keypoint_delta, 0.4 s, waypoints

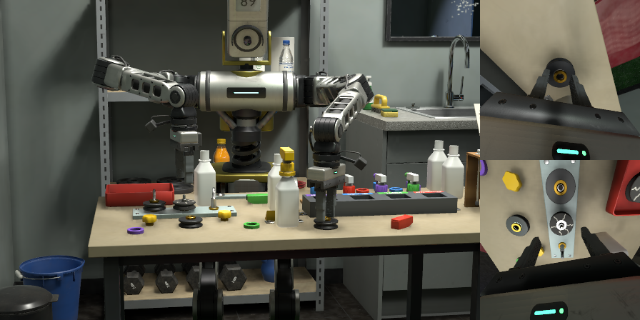R -146 359 1983, 0 100 -1, -32 1 95, 78. L 210 431 1850, 0 100 0, -57 0 -82, 40. Base. Camera 464, 0 16 99, 100 0 0

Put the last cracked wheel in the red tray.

R500572503499500502500499502 L500500500 B500500500
